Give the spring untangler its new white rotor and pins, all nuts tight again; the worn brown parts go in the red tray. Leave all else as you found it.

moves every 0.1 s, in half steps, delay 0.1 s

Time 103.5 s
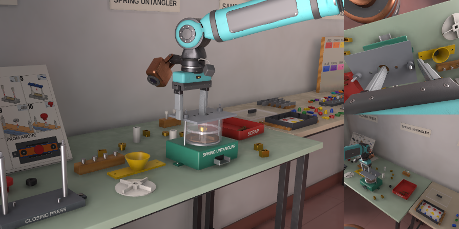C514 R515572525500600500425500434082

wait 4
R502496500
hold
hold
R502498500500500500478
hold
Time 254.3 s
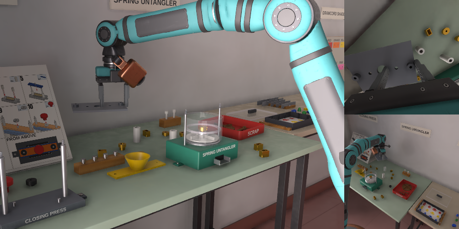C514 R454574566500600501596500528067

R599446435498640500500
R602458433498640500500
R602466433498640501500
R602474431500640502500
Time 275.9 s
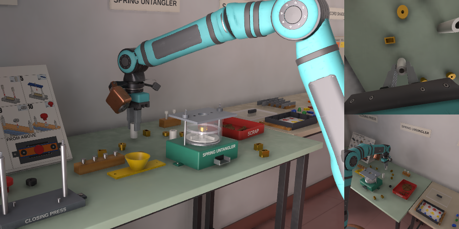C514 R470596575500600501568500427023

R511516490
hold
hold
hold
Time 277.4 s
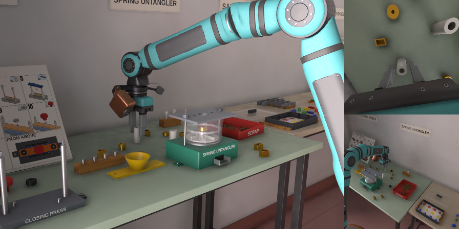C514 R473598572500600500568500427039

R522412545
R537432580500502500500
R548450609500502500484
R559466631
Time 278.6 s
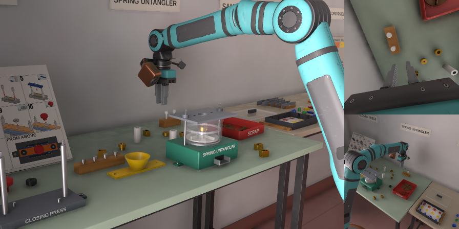C514 R493581617499600499566500425023

hold
R507496512
hold
hold
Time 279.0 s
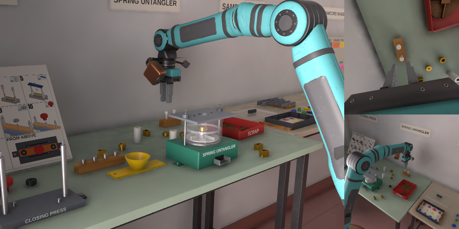C514 R496581625500600499566500425023

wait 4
R499496498
hold
hold
hold
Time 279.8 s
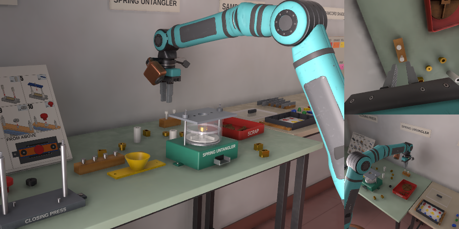C514 R496581625500600500566500425023

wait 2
R503524497
R505548497
R505564497
R504564499
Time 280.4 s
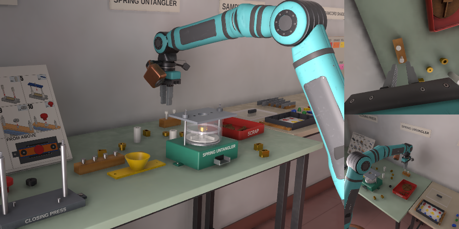C514 R496585625500600500566500425023

R502544499
hold
R500510498
hold
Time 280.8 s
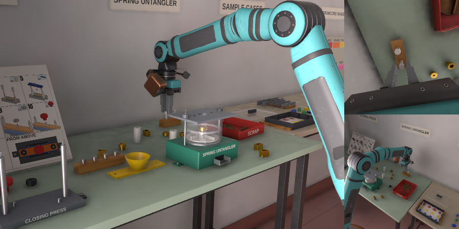C514 R497592625500600500566500425023

hold
hold
R500496498500500500485
hold
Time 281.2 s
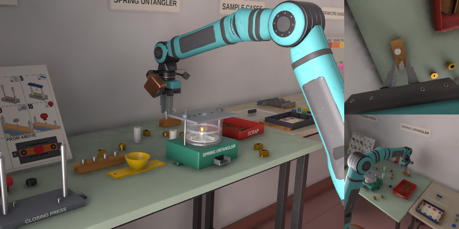C514 R497592625500600500566500425022

hold
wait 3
R502460499
R503422497
R504384485
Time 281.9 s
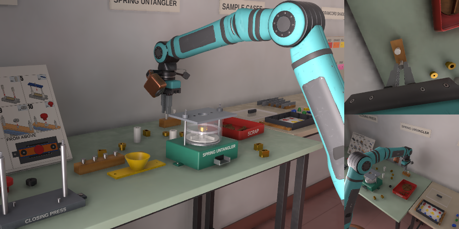C514 R497592625500600499566500425013

R508366467
R514368438
R521380410
R526400385
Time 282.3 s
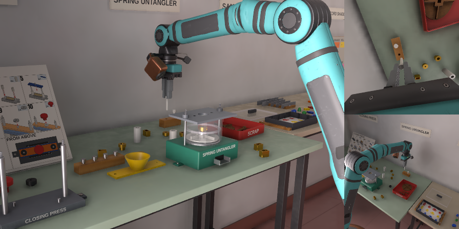C514 R497574621500600500566500425013

R528418367
R531434357
R534446352
R535456348
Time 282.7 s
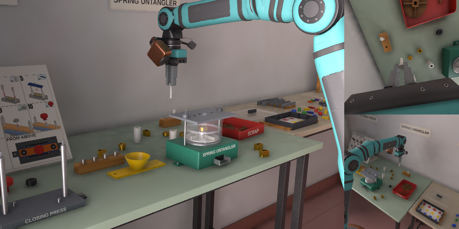C514 R501562606500600500566500425013

R536464346
R534470344
R534476344
R534480344
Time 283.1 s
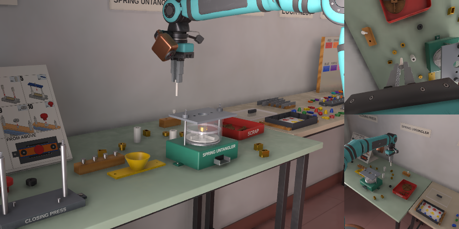C514 R506555581500600500566500425013

R536482344
R536486344
R536488344
R536492344
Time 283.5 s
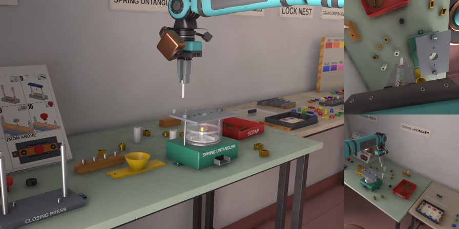C514 R511552558500600500566500425013

R535494350
R530494369
R525496397
R517498434
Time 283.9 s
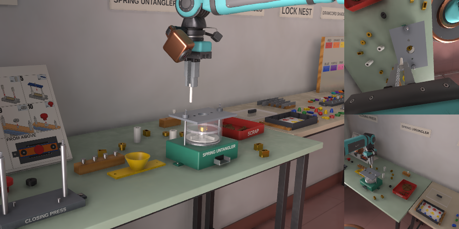C514 R516551535500600500566500425013

R509498465
hold
hold
hold
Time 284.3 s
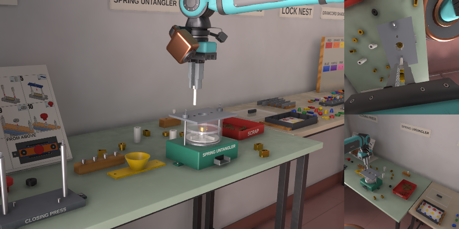C514 R517551527500600500566500425013

hold
R502498499
hold
R504498499
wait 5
R502500499
R502506499
R502510499
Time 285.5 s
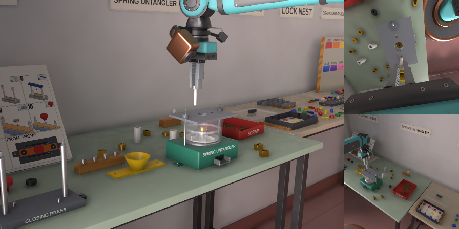C514 R518551527500600500566500425013

R502514500
R502514500
R502514500
R502514499
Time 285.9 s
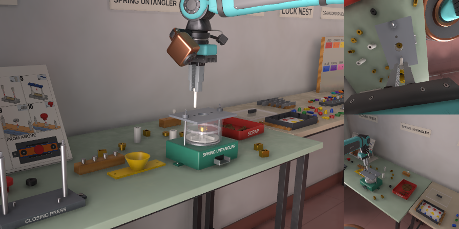C514 R518553527500600500566500425013

R502514499
R502514499
R502514500
R502514500
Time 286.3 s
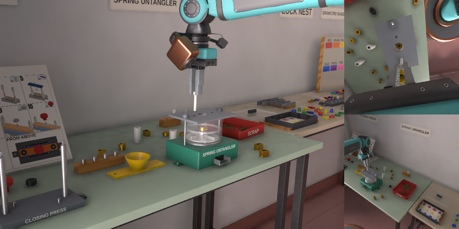C514 R518556527500600500566500425013

R502514500
R502514499
R502514499
R502516499
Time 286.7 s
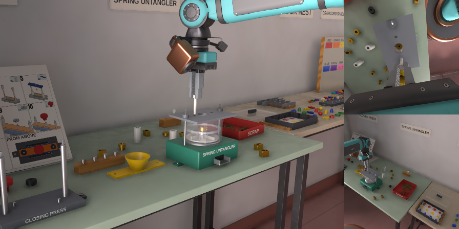C514 R518558527500600499566500425013

R502516499
R502516499
R500514498
R500514500
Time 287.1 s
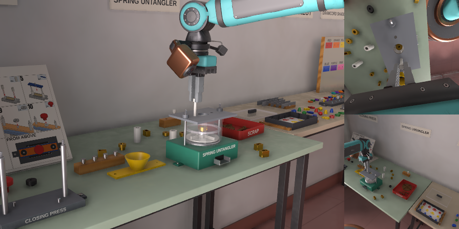C514 R518561527500600500566500425013

R500514500
R502514500
R502514499
R502514499
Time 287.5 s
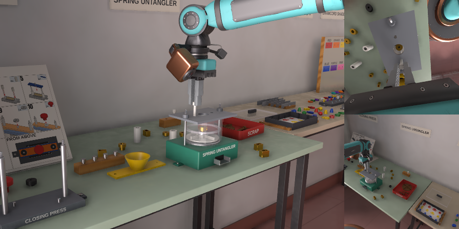C514 R518563527500600499566500425013

R502514499
R502514499
R502514500
R502514500
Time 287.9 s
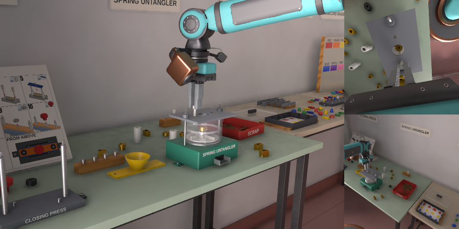C514 R518566527500600500566500425013

R502514500
R502514499
R502514499
R502514499
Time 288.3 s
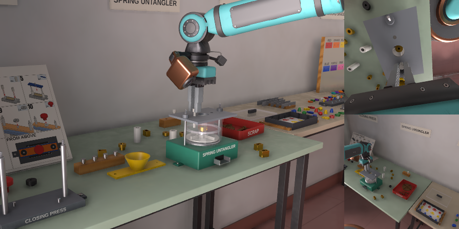C514 R518568527500600500566500425013

R502514499
R502512499
hold
hold
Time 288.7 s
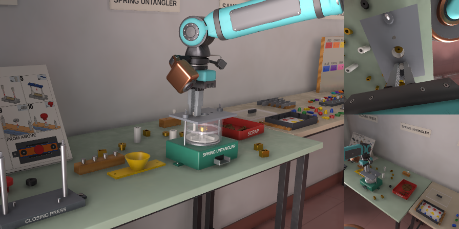C514 R518571527500600500566500425013

hold
R502500500502500500511
hold
hold
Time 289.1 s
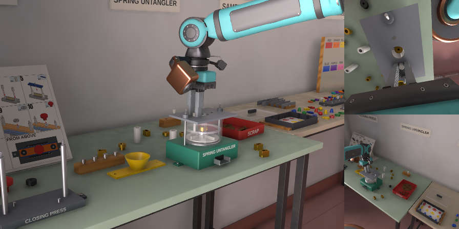C514 R518571527500600500566500425023

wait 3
R500478500
R501458504
R498448524
R495452550
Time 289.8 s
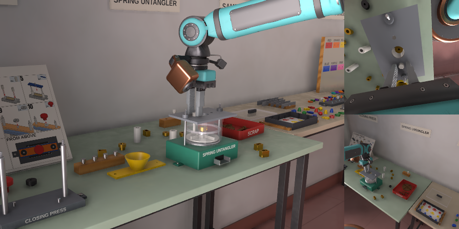C514 R518569527500600500566500425024

R489468590
R485482624
R482492648
R482498658
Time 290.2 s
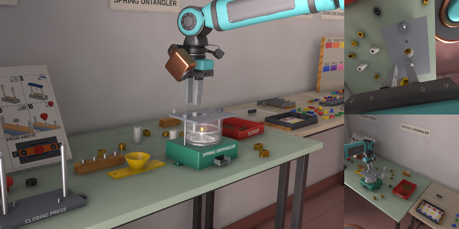C514 R516564537500600500566500425024

R481502662
R481502662
R480504664
R480506664
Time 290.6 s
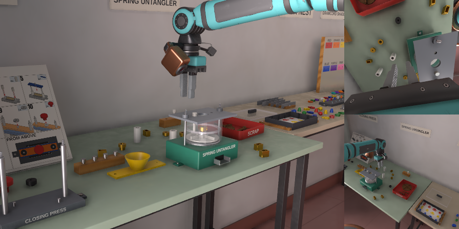C514 R514564558500600500566500425024

R480508664
R480512664
R481514662
R481518662
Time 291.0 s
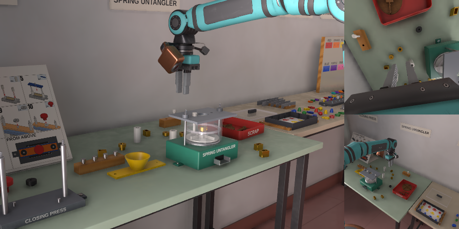C514 R510565586500600500566500425024

R479524660
R479532660
R481544654
R481556644
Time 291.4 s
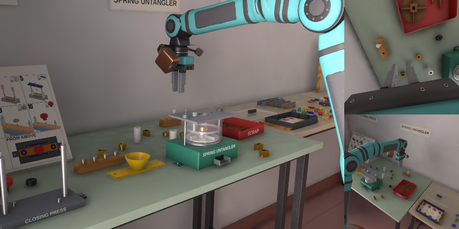C514 R507568610500600500566500425024

R488564612
R491564576
R496546540
hold
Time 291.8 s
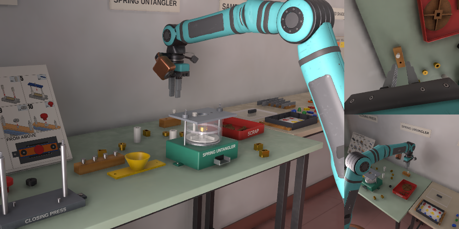C514 R504576628500600500566500425024

R499508506
hold
hold
hold
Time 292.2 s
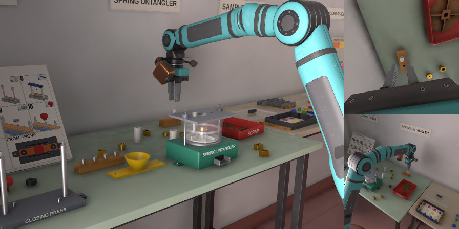C514 R504581632500600500566500425024

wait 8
R500522498
R502546499
R502564499
R502562499
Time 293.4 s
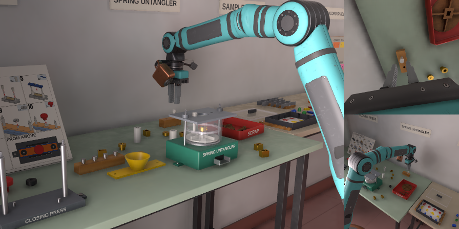C514 R504585632500600500566500425024

R503544497
hold
hold
R500502498
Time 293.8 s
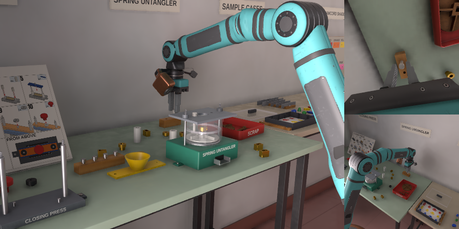C514 R504592632500600500566500425024

hold
hold
hold
R500496498500500500485
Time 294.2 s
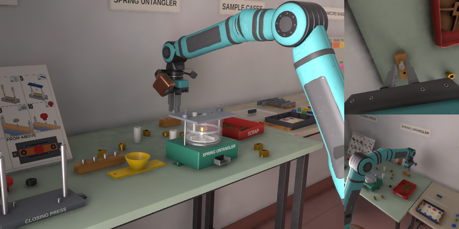C514 R504592632500600500566500425024

hold
hold
hold
R500498498500500500496
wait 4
R500460498
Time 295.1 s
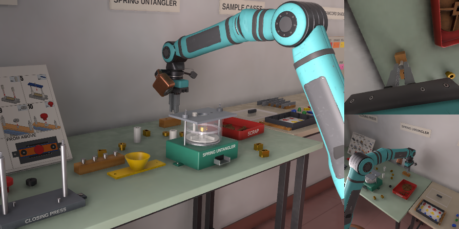C514 R504592632500600500566500425013

R501422496
R506384485
R510366470
R517368442
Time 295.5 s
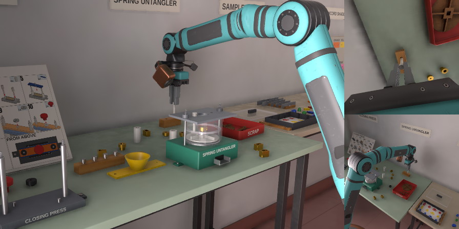C514 R504582631500600500566500425013

R524380415
R532400391
R538418376
R541432366
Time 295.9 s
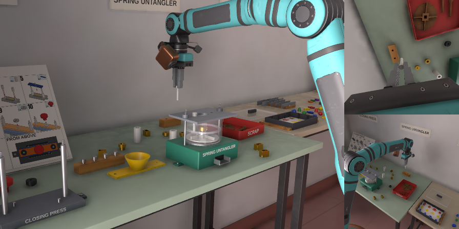C514 R507566621500600500566500425013

R542446360
R541456356
R544464354
R544470352
